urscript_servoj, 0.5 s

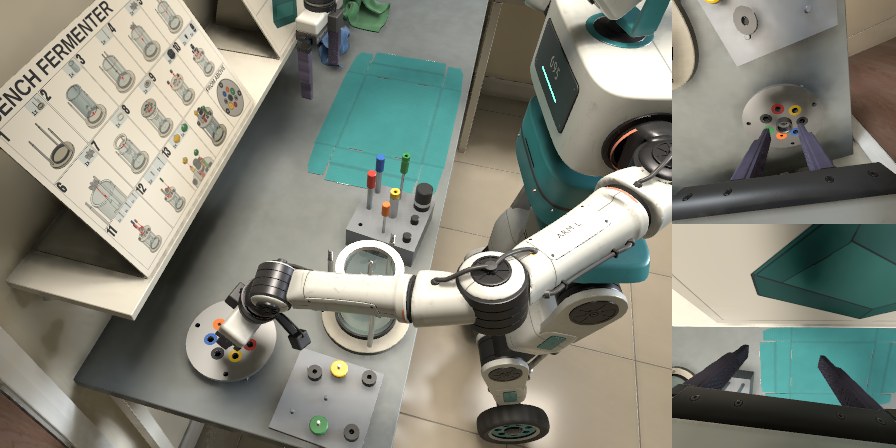R joints 103 37 -97 76 -80 94 -118, 550 -240 232, 0 0 -100, -39 -92 0, 128. L joints 83 37 -100 51 -76 51 -20, 692 304 69, 38 -22 -90, 50 87 0, 50. Torso joints 386. Base. Camera 501 791 973, 1 -63 -77, -100 -2 0
servoj([1.8002, 0.6443, -1.6878, 1.3222, -1.3973, 1.6339, -2.0682]) # right
rq_move(0) # right
servoj([1.4504, 0.6431, -1.7505, 0.8898, -1.3318, 0.8847, -0.3510]) # left
rq_move(155) # left
set_torso([0.386])
set_base([0.000, 0.000, 0.0000])

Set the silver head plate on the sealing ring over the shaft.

servoj([1.3943, 0.5616, -1.7245, 0.7471, -1.3016, 0.8734, -0.4283]) # left
set_base([0.000, 0.000, 0.0004])
